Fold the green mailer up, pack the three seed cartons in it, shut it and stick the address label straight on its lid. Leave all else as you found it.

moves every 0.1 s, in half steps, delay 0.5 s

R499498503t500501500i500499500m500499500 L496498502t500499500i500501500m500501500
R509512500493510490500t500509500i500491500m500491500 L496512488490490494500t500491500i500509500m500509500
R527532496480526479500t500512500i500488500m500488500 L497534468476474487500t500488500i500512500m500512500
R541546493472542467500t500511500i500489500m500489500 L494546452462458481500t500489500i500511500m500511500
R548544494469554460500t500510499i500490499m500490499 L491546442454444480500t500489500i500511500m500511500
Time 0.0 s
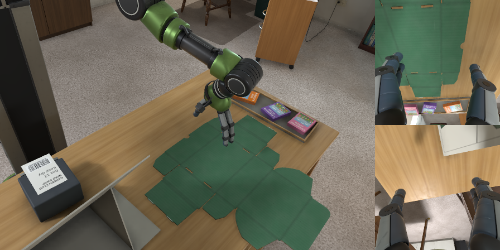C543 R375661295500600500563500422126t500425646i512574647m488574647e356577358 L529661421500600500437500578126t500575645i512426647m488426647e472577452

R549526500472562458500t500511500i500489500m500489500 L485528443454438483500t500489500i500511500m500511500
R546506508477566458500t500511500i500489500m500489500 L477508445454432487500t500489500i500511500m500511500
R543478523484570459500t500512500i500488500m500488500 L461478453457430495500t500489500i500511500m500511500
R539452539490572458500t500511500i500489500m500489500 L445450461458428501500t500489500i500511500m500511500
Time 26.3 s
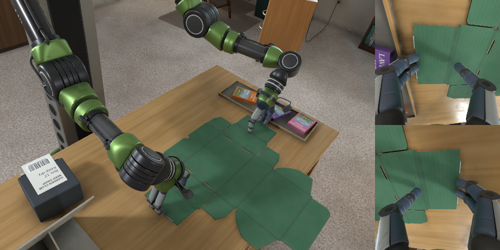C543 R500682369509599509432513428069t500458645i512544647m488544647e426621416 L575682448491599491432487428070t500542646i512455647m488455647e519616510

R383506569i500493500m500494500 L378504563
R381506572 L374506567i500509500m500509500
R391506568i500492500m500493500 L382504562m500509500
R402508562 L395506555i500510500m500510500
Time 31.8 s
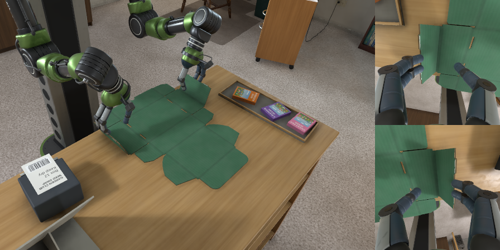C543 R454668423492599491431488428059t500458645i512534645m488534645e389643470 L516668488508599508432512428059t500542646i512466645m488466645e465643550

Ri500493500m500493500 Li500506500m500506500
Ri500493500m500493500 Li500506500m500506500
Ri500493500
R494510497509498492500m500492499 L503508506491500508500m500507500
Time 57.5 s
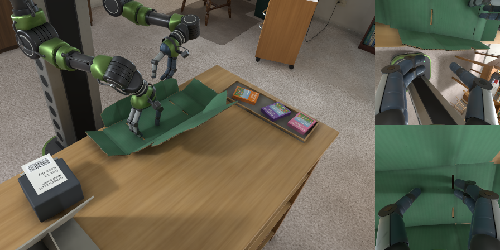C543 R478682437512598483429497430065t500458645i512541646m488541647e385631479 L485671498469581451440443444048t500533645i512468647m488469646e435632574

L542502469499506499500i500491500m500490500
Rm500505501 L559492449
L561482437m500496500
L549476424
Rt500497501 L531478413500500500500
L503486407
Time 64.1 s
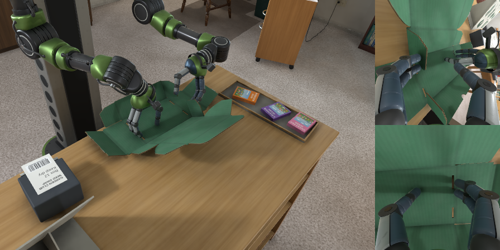C543 R478682437513598483429497429066t500458645i512541646m488541647e385631480 L511666464470561427423439480065t500542645i512460647m488459647e469628554

L529496531
Rm500506500 L530496532
hold
hold
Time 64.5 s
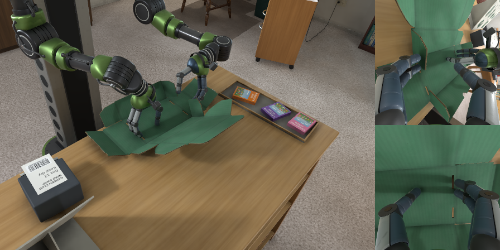C543 R478682437513598483429497429066t500458645i512541646m488541647e385631480 L511666465470562427423439480065t500542645i512460647m488459647e470628554

Rt500496501
hold
hold
R499502501m500505501 L474492502519492488500t500491500i500508500m500508500
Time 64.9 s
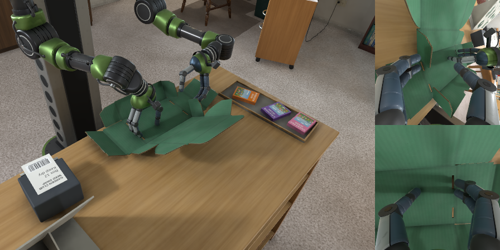C543 R478682437513598483429497429066t500458645i512541646m488541647e385631480 L515665468470562427423439480065t500542645i512460647m488459647e471628554

R496486501500500503500 L448484503540482476500t500488500i500512500m500512500
R463472502507500496500 L419486496558474465500t500488500i500512500m500512500
R419456502517498486500m500501500 L406492485565468461500t500489500i500512500m500512500
R384442502526496475500t500502499m500496499 L406512465568466458500t500496499i500503499m500503499
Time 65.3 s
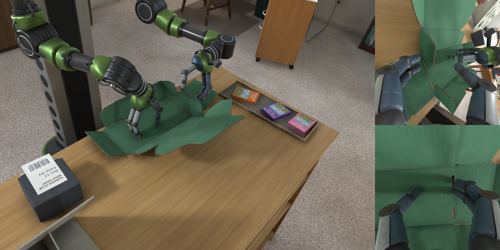C543 R478682437513598483429497429066t500458645i512541646m488542646e385631480 L515665469470562427423439480065t500542645i512460647m488459647e472628555

R373434505529494470500t500503499 L414536449568466458500t500486496i500510497m500510497
R375438505531494468500 L429568446566464459500t500498500i500502500m500502500
R381448508529494470500m500498500 L442590453562466461500t500489497i500510498m500510498
R388464512528496474500t500501500 L463578469545474469500t500504502i500499501m500500501
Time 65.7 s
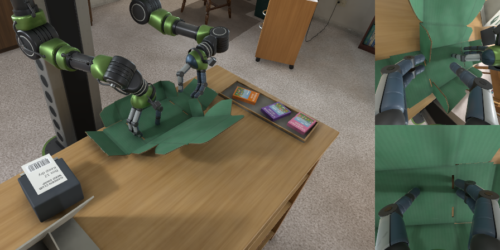C543 R476680438513598485429498429071t500455646i512541646m488546647e382632481 L509665469483578440419454463043t500530645i512470647m488470647e459631559

R393480521526498478500 Lt500494499i500504499m500505499
R404496530525498482500 L489518497t500505503i500497502m500497502
R415510539523500487500
R432520545522500488500 Li500497501m500497501
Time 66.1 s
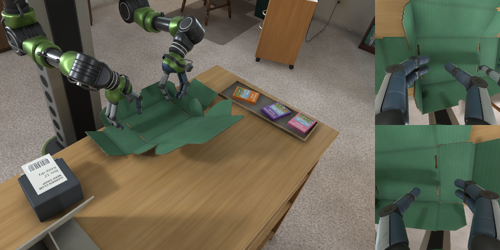C543 R458671438528596500433520429067t500457645i512541646m488542646e370633488 L496671463510595472422490438027t500521644i512477645m488477645e454632557

R451528550519500488500 Lt500503500
R473532553516500485500
R494534555512498483500
R514534556509500480500
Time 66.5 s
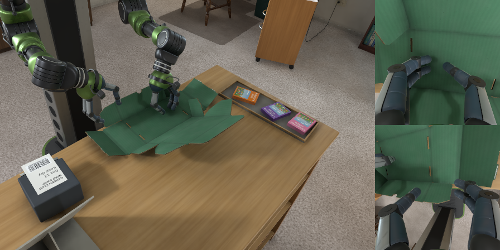C543 R442668441539591513437537432066t500458645i512541646m488541646e365632497 L493679460522597488428508431024t500520645i512479646m488479646e453631555

R527530552503500480500
R526522539502500484500
R516512523
hold
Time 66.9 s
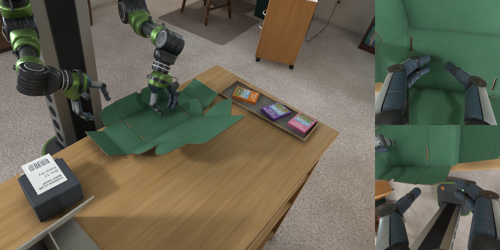C543 R435671448545587521440547436066t500458645i512541646m488541646e363632503 L493679460523597488428508431030t500524646i512477646m488477646e453631555

hold
hold
hold
R503494497 L499508501
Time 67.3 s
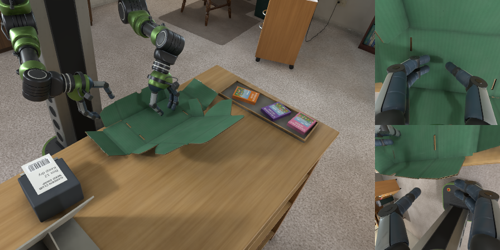C543 R439676456553581524445555437066t500458645i512541646m488541646e360630508 L493679460522597488428508431030t500524645i512477646m488477646e453631555

R509490495499502499500 L500516503
R513486490 L500524503
R516484488 L501524501
R529474473501502501500 L500518500
R544462456503500503500
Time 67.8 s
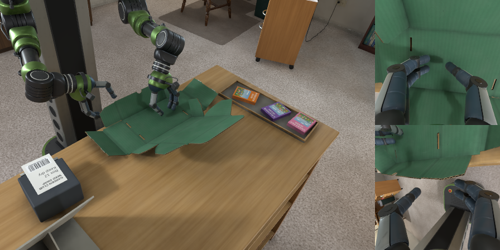C543 R439677457554580525446556437066t500458645i512541646m488541646e360630508 L493679460522597488428508431030t500524645i512477646m488477646e453631555

R565458447507500504500 Lt500501501
R579460450510500507500
R591468471510500507500
R598476498510500507500 L501512504t500503502
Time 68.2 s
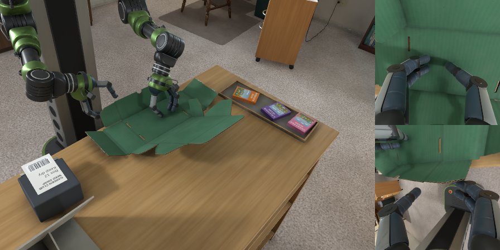C543 R441675455555580524445556438066t500458645i512541646m488541646e360631506 L493682460522597487428508431029t500523645i512477646m488477646e453631555

R595488525
R586496545
R566508558 Lt500504502
R546514564 Lt500505502
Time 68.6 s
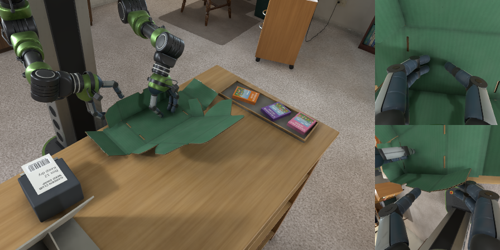C543 R449670449553581526444556439066t500458645i512541646m488541646e365632497 L493682460522597487428507431028t500523644i512477646m488477646e453631555

R525520562m500496500
R511520553
R503514535m500496500 Lt500506503m500501501
R500506517
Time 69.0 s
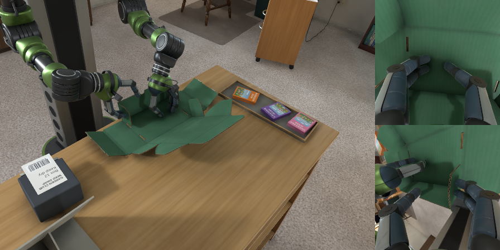C543 R464667451550581529442557442067t500458645i512541646m488544646e370633489 L493682460522597487428507431028t500522645i512477646m488476646e453631555

R499496490
R498486469 Lt500506502
R491482453 Lm500500499
R484480449m500501501 Lt500507501
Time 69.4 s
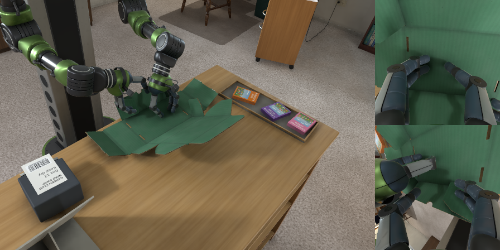C543 R469670459550581529442557441066t500458645i512541646m488542646e368633491 L493682460522597487428507431028t500522645i512477646m488477646e453631555

R473484451
R465486454 Lt500507502m500499500
R456490456m500501500 Lt500507502
R450492459
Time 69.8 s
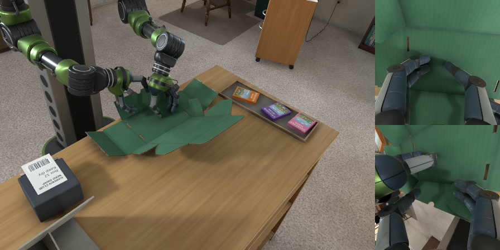C543 R469670459551581529442557441065t500458645i512541646m488539646e367633491 L493682460522597486428507431028t500523646i512477646m488478647e453631555

R445494456
R445496450499500499500 Lt500508502
R456498439495496491500
R474502426489492480500
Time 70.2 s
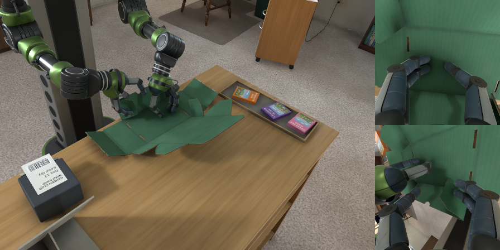C543 R465667451551581529442557442065t500458645i512541646m488540647e370633489 L493682460522597486428507431029t500523645i512477646m488477646e453631555

R497504404485486470500
R519508383483484464500
R539510370483484461500 Lt500508503
R552512366483484461500
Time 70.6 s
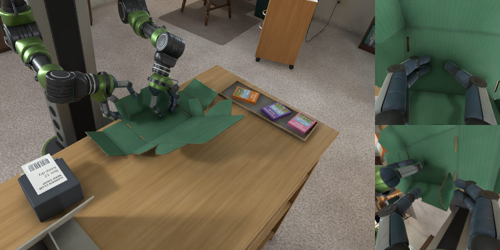C543 R458666445551581529442557442066t500458645i512541646m488541647e370633489 L493682460522597486428507431029t500523645i512477646m488477646e453631555

R556516376484486463500
R557522394484488466500
R550538419
R547552445493496487500 Lt500509502
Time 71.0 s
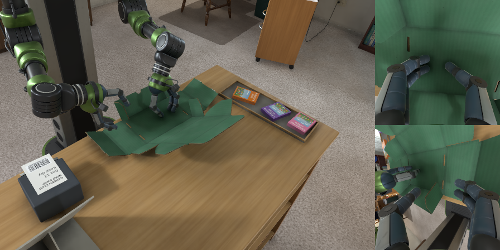C543 R457667429561574527456561434066t500458645i512541646m488541647e376632476 L493682460522597486428507431029t500524645i512477646m488477646e453631555

R549550479496498496500
R554538507 Lt500510502
R554516534
R547498549
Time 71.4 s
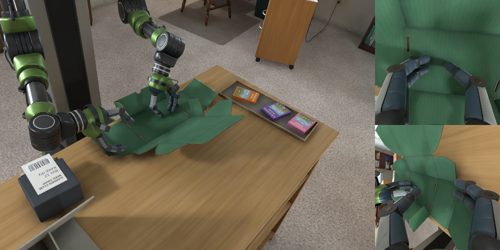C543 R465669411573563527474562426066t500458645i512541646m488541647e385626457 L493682460522597486428507431029t500523646i512477646m488477646e453631555

R524474560
R500452566
R485440575
R484442582
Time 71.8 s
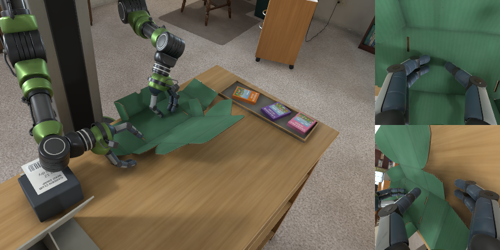C543 R472676406575561527477562425066t500458645i512541646m488541647e390622450 L493682460522597487428507431029t500523645i512477646m488477646e453631555

R502456589 Lt500510502
R524472590m500498499 Lt500510503
R546490583m500497499
R559506571
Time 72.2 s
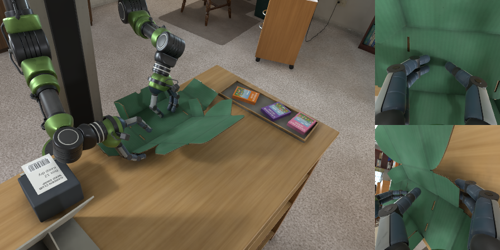C543 R477673415574562526476561424066t500458645i512541646m488541647e387626460 L493682460522597487428507431029t500524645i512477646m488477646e453631555

R561520553
R560528534 Lt500510502
R550532516
R541530505m500500501 Lt500511502
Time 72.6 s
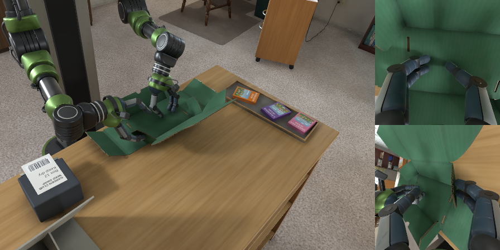C543 R477666428574562526476561424067t500458645i512541646m488543647e383630471 L493682460522597487428507431029t500524645i512477646m488477646e453631555

R527524499i500499500
R511512500
R490492501
R469476502i500500501
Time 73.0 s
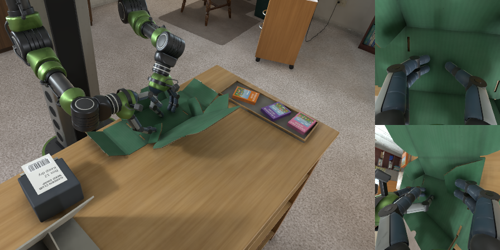C543 R486669436574561527476561424066t500458645i512542646m488541646e385630471 L493682460522597486428507431030t500524646i512477646m488477646e453631555

R455466496
R451466489
R462476489
R479486492 L499514501
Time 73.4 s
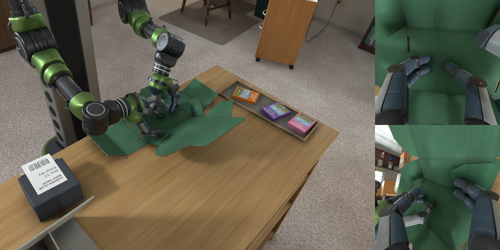C543 R490672436574561527477561425065t500458645i512541646m488541647e388629470 L493682460522597486428507431030t500524645i512477646m488477646e453631555

Lt500510503
hold
Ri500501499
hold
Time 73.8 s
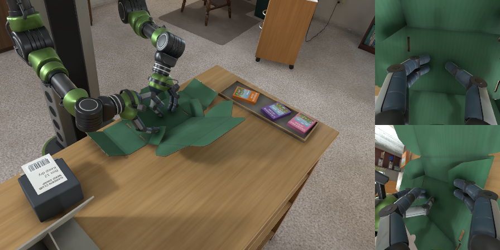C543 R484668436575561526477561424065t500458645i512540647m488541647e383630473 L493682460522597486428507431030t500524645i512477646m488477646e453631555

R497500497
R485496487
R470492474
R459492462
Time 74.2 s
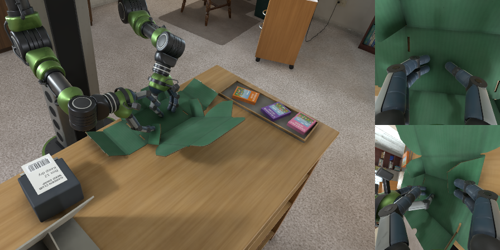C543 R482666435575561527477561424065t500458645i512540647m488541647e383630473 L493682460522597486428507431030t500524646i512477646m488477646e453631555

R455494452 Lt500510502
R451496448
R449496449
R460496461
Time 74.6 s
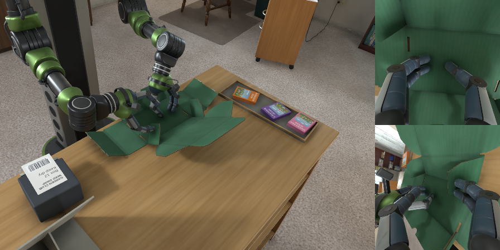C543 R482666435575561527477561425066t500458645i512541646m488541647e383630473 L493682460522597486428507431030t500524646i512477646m488477646e453631555

hold
hold
hold
hold
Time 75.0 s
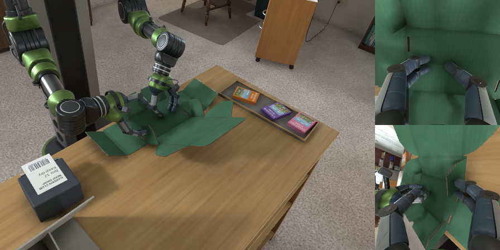C543 R475665427575561527477561425066t500458645i512541646m488541647e382630470 L493682460522597486428507431030t500524646i512477646m488477646e453631555

R499500501
R496500498503502503500t500496500i500504500m500504499
R485500484512510516500t500487500i500512500m500513499
R471502467526520530500t500480500i500520500m500521500
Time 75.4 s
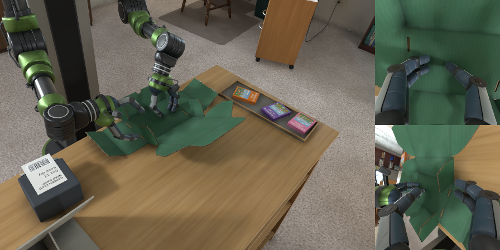C543 R471665423575561527477561425066t500458645i512541646m488541647e382630468 L493682460522597486428507431030t500524645i512477646m488477646e453631555

R464498457537528542500t500482500i500518500m500519500
R464496457544532549500
R471490461548532551500
R478484468548532551500m500501500
R484478474548532551500
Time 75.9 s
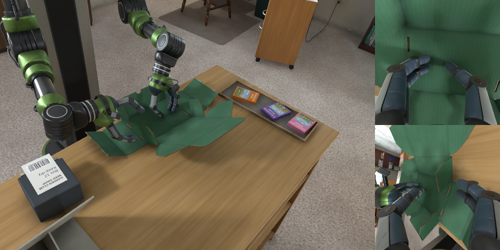C543 R469665422572564527470563428087t500447646i512551647m488551647e381630468 L493682460522597486428507431030t500524645i512477646m488477646e453631555

R488474478547532552500
R488472478547532552500
R486474477545534554500
R484484474545534554500 Lt500511502
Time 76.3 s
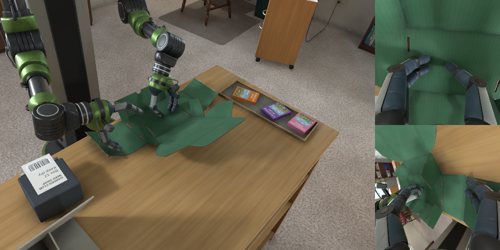C543 R464665416560573532446567448109t500436646i512562647m488563647e382629466 L493682460522597487428507431030t500524645i512477646m488477646e453631555

R481496471544536552500
R484516477547538549500
R488536484547540547500
R500560500550540544500
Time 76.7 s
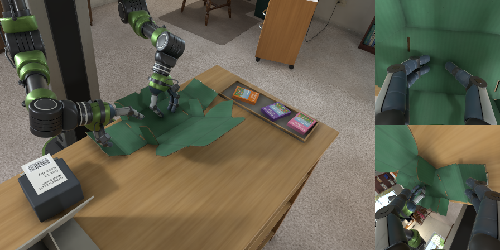C543 R462661412544579544420556478109t500436646i512563646m488563647e384627461 L493682460522597487428507431030t500524645i512477646m488477646e453631555

R512580516551542540500 Lt500510503
R526598533551542537500
R531604545549542534500
R527580538536532524500
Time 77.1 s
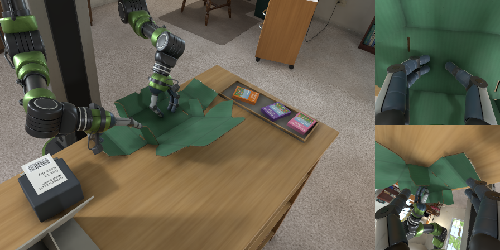C543 R459661409533578554407537503109t500436646i512563646m488563647e386626457 L493682460522597487428507431030t500524645i512477646m488477646e453631555

hold
R507520510
R501508504
hold
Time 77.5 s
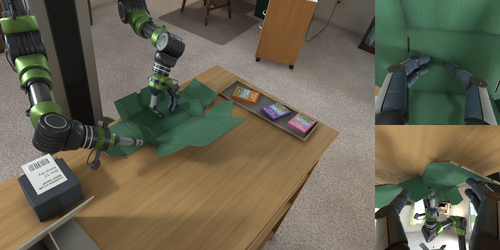C543 R461673411530568567406512530109t500436646i512563646m488563647e387624455 L493682460522597487428507431030t500524645i512477646m488477646e453631555

hold
hold
Rt500499500i500501500m500501500
Rt500490498i500510498m500510498
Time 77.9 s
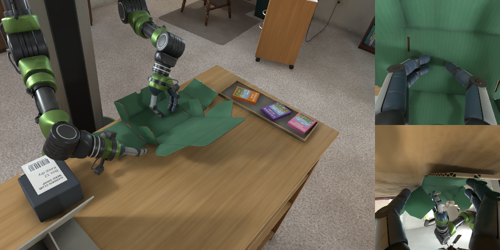C543 R464680415533561572409500541109t500436646i512563646m488563647e388624455 L493682460522597486428507431030t500524646i512477646m488477646e453631555

Rt500476491i500524492m500524492
Rt500468485i500534486m500531486
Rt500471484i500529486m500529484
Rt500481488i500520488m500519488
Ri500511492
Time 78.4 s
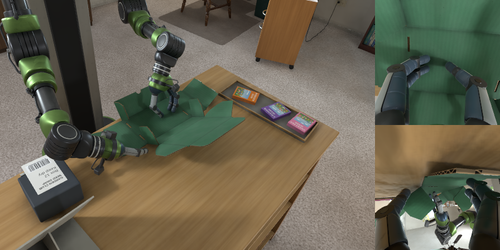C543 R464681415533561572409499542110t500435646i512563646m488563647e389624455 L493682460522597486428507431030t500524646i512477646m488477646e453631555

R500498500500500500500m500504497
Rt500500499
Ri500501499
R504500504
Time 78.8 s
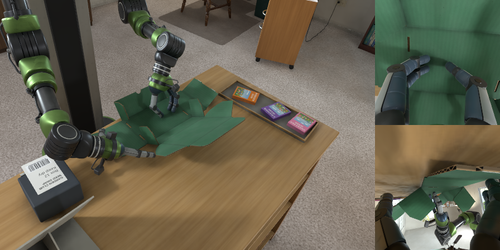C543 R464681415533562572409500542126t500402631i512594634m488596633e388624455 L493682460522597486428507431030t500524646i512477646m488477646e453631555

R521500519
R534500533
R543500542
R537498545 Lt500511502
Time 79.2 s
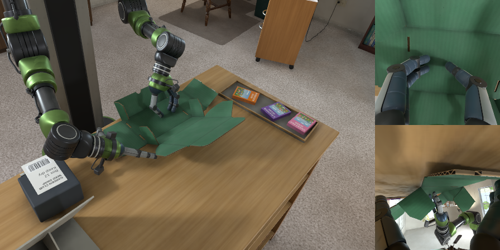C543 R464681415533562572409500542126t500397627i512602628m488601629e388624455 L493682460522597486428507431030t500524646i512477646m488477646e453631555

R513494543502500496500
R489490544502500490500
R470486547505504485500t500497498
R463488554503508480500
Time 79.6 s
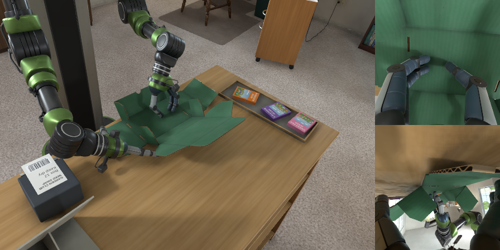C543 R467681419533562572409500542126t500400629i512602629m488601629e389625457 L493682460522597487428507431030t500524646i512477646m488477646e453631555

R467492561502518476500
R477496563499528476500
R490502562496538479500 Lt500511503
R499504554496538484500
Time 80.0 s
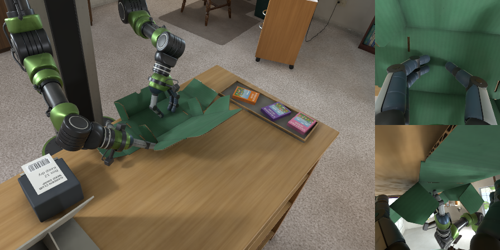C543 R469680425534560572409502542126t500400629i512602629m488601629e388626461 L493682460522597487428507431030t500524645i512477646m488477646e453631555

R502504537497530491500t500502502
R504502521499516496500t500503502
hold
Rt500503502
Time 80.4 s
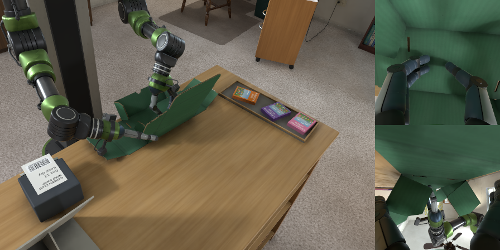C543 R464678433548556568414512550126t500395625i512602629m488601629e379631473 L493682460522597487428507431030t500524645i512477646m488477646e453631555

R500502503t500502501
Lt500510503
Rt500499499
hold
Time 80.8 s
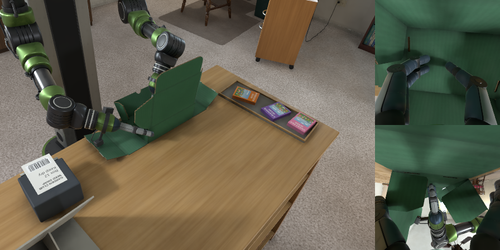C543 R465679438561554559424517563126t500396626i512602629m488601629e371633486 L493682460522597486428507431030t500524646i512477646m488477646e453631555

Rt500497497
Rt500501500i500493504m500493504 Lt500511502
R506498500504500502500t500501500i500487508m500487508
R508494500508500500500i500487509m500487509
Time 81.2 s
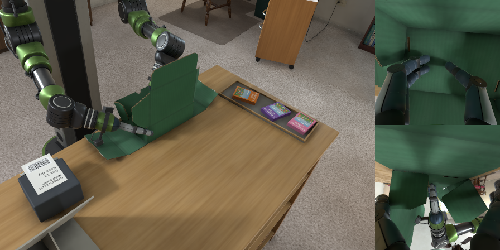C543 R465679438561554558425518563126t500400629i512602629m488601629e371633487 L493682460522597486428507431030t500524646i512477646m488477646e453631555

R511492500511500500500t500498499i500488508m500488508
R513490499513500502500t500501501i500496503m500498501
R513488499513500502500t500506504i500501499m500498501
R514486498513502502500t500509506m500500499
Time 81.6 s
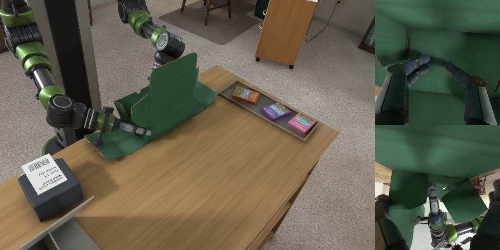C543 R465679438561553558425517563126t500401630i512596633m488595633e371633487 L493682460522597486428507431030t500524646i512477646m488477646e453631555

R514486500511502500500t500509506i500500499m500497502
R514486500513500499500m500496502
R514488500511500500500i500498501m500494504
R513488499511500500500i500498501m500493504
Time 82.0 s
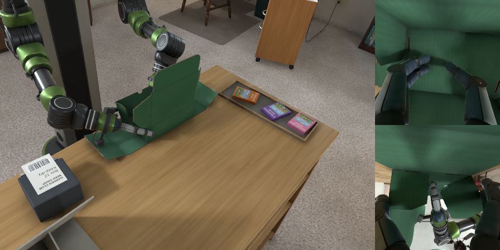C543 R466678438561551561425514565126t500400629i512587639m488588638e372633486 L493682460522597486428507431030t500524646i512477646m488477646e453631555

Rt500503502
R507494502t500503502i500498502 L499512501
Rt500503502 L499504501
R504498502t500503502i500498501 L499492501
